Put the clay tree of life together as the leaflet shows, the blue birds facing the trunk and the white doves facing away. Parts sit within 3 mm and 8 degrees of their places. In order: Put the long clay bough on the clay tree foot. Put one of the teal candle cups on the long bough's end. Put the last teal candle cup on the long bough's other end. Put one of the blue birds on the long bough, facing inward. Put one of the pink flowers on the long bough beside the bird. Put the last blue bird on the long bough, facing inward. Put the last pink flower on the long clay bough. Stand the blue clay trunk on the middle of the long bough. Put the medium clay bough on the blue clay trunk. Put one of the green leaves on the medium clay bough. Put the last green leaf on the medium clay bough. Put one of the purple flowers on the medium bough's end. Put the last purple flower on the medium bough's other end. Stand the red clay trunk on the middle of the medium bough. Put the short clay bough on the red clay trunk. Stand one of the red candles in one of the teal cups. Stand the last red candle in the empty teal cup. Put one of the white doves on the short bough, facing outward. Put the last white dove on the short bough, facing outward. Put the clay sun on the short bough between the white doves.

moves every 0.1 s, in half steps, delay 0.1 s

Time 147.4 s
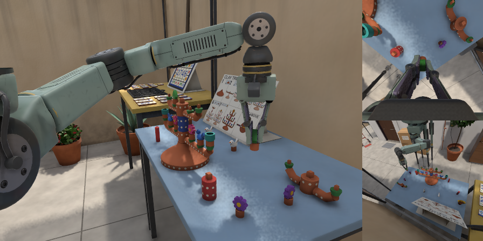C517 R544551389501600499594499467012e455508402

R456434569501466502500
R450450577501464502500
R445458585500464500500
R442464588500464500500
R442466588502464501500
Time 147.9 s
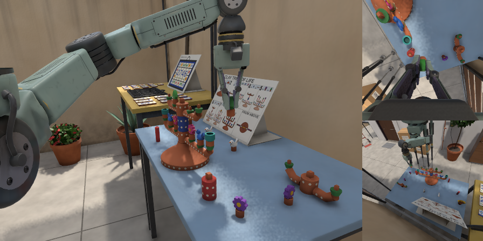C517 R533535405501600499600499496012e445500401

R442466588502462501500
R444468585500464500500
R441470590500466500500
R442478588502468501500
R448496580502478501500
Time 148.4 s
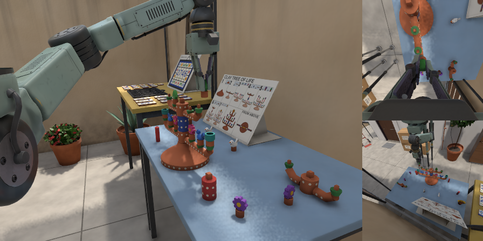C517 R516525431502600499595499532012e437496400

R456516569502486501500
R474532539500494500500
R489536514
R500524500
hold
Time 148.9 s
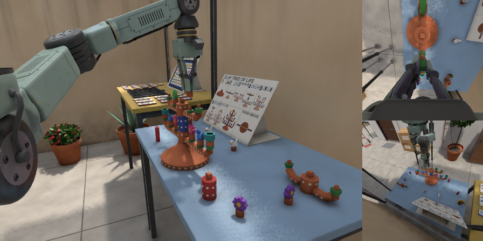C517 R507528445501600500590499543012e433499401

hold
hold
R502514499502502499500
R501526498502504501500
R499528498
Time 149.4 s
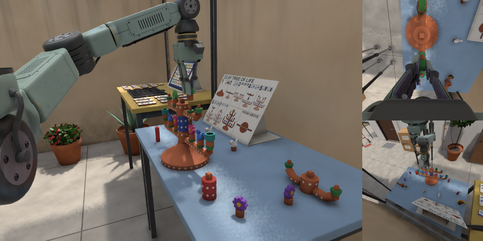C517 R507532444501600501591499542012e432500401

R500522500
R500518500
R498516501
R498514501
R500512500
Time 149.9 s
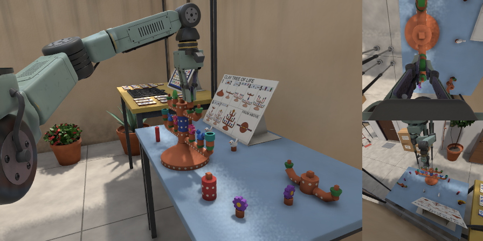C517 R507538444500600501591499541012e431502402

R502512499
R500508500
R500504500
hold
hold
R500500500500500500517
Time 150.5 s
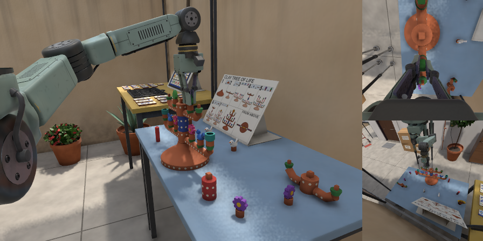C517 R507540444501600501591499541012e430504402

hold
hold
hold
hold
hold
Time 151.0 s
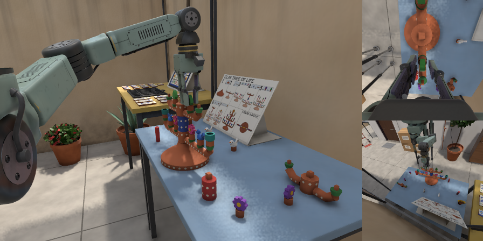C517 R507540444501600501591499541029e430504402

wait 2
R500480500
R501458498
R506438486
R511438468502498501503
R523472441507494504500
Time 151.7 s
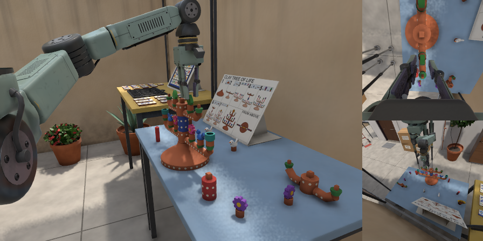C517 R507534444501600501591499541029e432500401

R531514420510490505500
R534542411512486507500
R534550415513484509500
R534554415513486509500
R532556418513486509500
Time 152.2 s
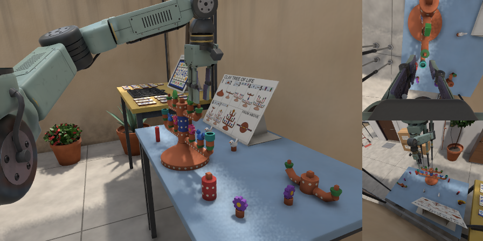C517 R515535424495599511587499550032e432496400

R530556418513486509500
R532556416513486509500
R534556415513486509500
R532556416512484511500
R532558416512484511500
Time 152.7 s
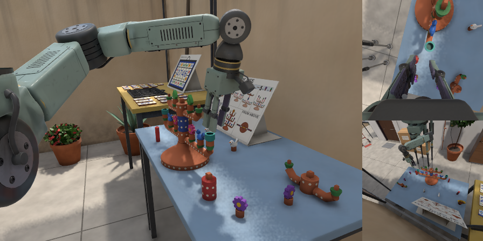C517 R523550402484596522580499561032e443495399

R530558418512486511500
R531562420512486511500
R530566425511486509500
R523570437506490507500
R516568456503494503500
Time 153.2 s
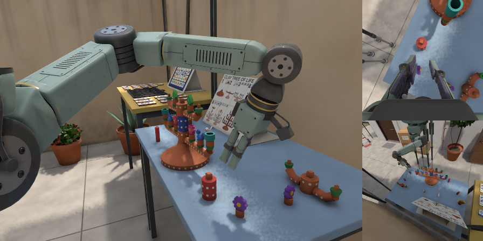C517 R532566380471591530570499571032e466498395

R509558474501498502500
R504540491
R500522500
hold
hold
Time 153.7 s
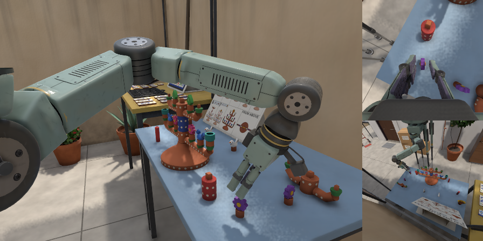C517 R534579374468590530569500573032e474505394

hold
R499518502
R499538502499500498500
R499548502
R498546501
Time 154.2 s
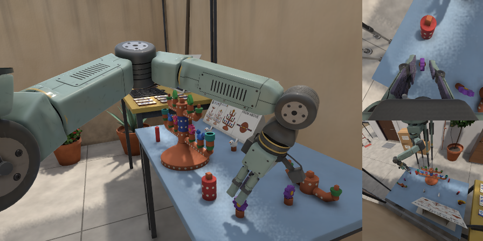C517 R534583374469590530569500573032e474507395

R500536500
R500526500
R500514500
hold
hold
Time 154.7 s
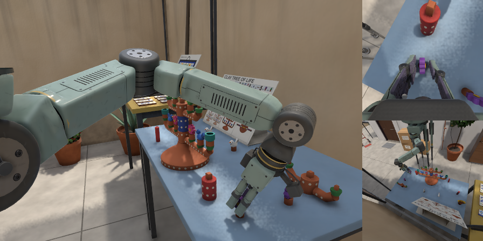C517 R533592375469590530569499573032e475511395

R500500500500500500475
hold
hold
hold
hold
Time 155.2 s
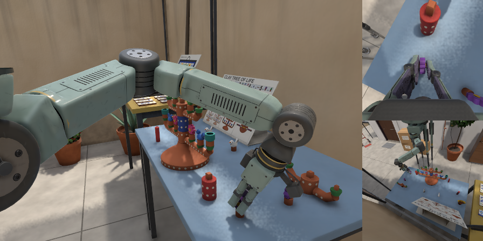C517 R533592375469590530569499573016e475511395

hold
hold
hold
hold
hold
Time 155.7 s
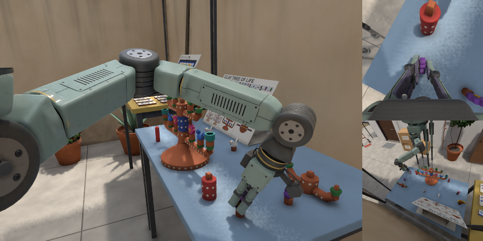C517 R533592375469590530569499573015e475511395

R500478500e494496502
R499454502
R493428510
R484412523500502500500
R472408539500504500500
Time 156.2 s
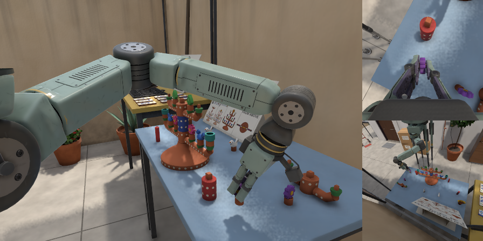C517 R533583375469590530569499573015e472508395

R462414555500506500500
R453426568501508502500
R449436575501510502500
R446448578501508502500
R444454579501508502500
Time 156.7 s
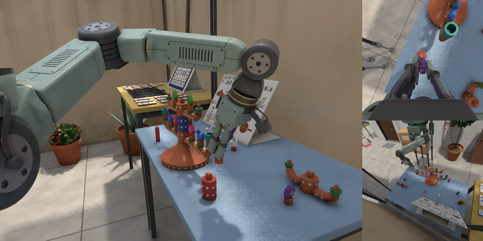C517 R523562390472590532573499568015e454495397

R442456581501510502500
R441456584500510500500
R443456583500508500500e425496499
R441456584501508502500e432508501
R442458581501510502500e437518504
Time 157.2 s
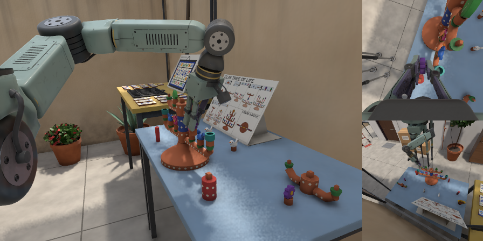C517 R506549414475591534579500561015e433491398

R442458581502510499500e441512498
R444456585502508499500e446502493
R447454584502508501500e457506494
R452454587501510502500e468508497
R455454590500510500500
